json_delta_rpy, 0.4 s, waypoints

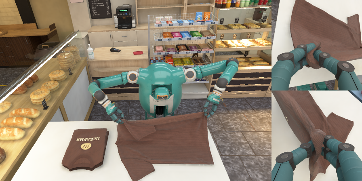R 450 -290 1078, 31 64 -71, 90 -43 1, 0, tips 0 -7 146, 12 5 148, -12 2 146. L 390 287 1078, 38 -42 -83, 11 -86 49, 0, tips 0 1 145, 12 -10 150, -12 -13 143. Base. Camera 1369 -116 1910, -84 -6 -54, -4 100 -5

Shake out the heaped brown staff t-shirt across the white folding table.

{"right": {"position": {"x": -9.7, "y": 0.2, "z": -16.0}, "rotation": {"roll": -2.2, "pitch": 1.0, "yaw": 2.3}, "thumb": {"thumb_x": 0.0, "thumb_y": 28.7, "thumb_z": -17.9}, "index": {"index_x": 0.0, "index_y": -24.0, "index_z": -13.6}, "middle": {"middle_x": 0.0, "middle_y": -20.7, "middle_z": -11.7}}, "left": {"position": {"x": -17.8, "y": 0.6, "z": -16.1}, "rotation": {"roll": -1.0, "pitch": 8.0, "yaw": 14.9}, "thumb": {"thumb_x": 0.0, "thumb_y": -25.1, "thumb_z": -16.9}, "index": {"index_x": 0.0, "index_y": 31.5, "index_z": -16.5}, "middle": {"middle_x": 0.0, "middle_y": 8.6, "middle_z": -3.5}}, "base": {"forward": -0.1, "left": -0.2, "turn_left": 0.0}}
